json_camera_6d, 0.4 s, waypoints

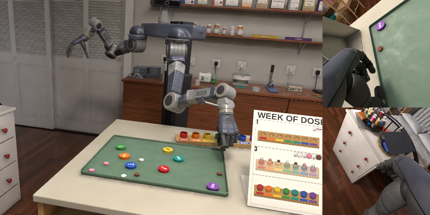R -535 -331 1735, -7 96 27, -93 3 -35, 96, tips 15 -12 123, 21 106 124, 4 106 125, -13 107 122, -28 104 102. L 238 166 1078, -7 96 28, 1 -28 96, 17, tips 17 -25 106, 17 -69 108, 6 -44 74, -10 -40 66, -22 -39 59. Base. Camera 1290, 7 -96 -27
{"right": {"position": [-0.535, -0.331, 1.735], "rotation": [0.348, 0.277, -0.895, -0.935, 0.030, -0.354], "gripper": 0.096, "thumb": [0.015, -0.012, 0.123], "index": [0.021, 0.106, 0.124], "middle": [0.004, 0.106, 0.125], "ring": [-0.013, 0.107, 0.122], "little": [-0.028, 0.104, 0.102]}, "left": {"position": [0.238, 0.166, 1.078], "rotation": [-0.998, -0.069, -0.014, 0.006, -0.279, 0.960], "gripper": 0.017, "thumb": [0.017, -0.025, 0.106], "index": [0.017, -0.069, 0.108], "middle": [0.006, -0.044, 0.074], "ring": [-0.010, -0.040, 0.066], "little": [-0.022, -0.039, 0.059]}, "base": [0.000, 0.000, 0.000]}

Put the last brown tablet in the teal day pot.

{"right": {"position": [-0.535, -0.331, 1.734], "rotation": [0.348, 0.278, -0.895, -0.935, 0.030, -0.354], "gripper": 0.096, "thumb": [0.015, -0.012, 0.123], "index": [0.021, 0.106, 0.124], "middle": [0.004, 0.106, 0.125], "ring": [-0.013, 0.107, 0.122], "little": [-0.028, 0.104, 0.102]}, "left": {"position": [0.216, 0.209, 0.982], "rotation": [-0.996, -0.081, 0.025, 0.046, -0.270, 0.962], "gripper": 0.017, "thumb": [0.017, -0.025, 0.106], "index": [0.017, -0.069, 0.108], "middle": [0.006, -0.044, 0.074], "ring": [-0.010, -0.040, 0.066], "little": [-0.022, -0.039, 0.059]}, "base": [0.000, 0.000, 0.000]}
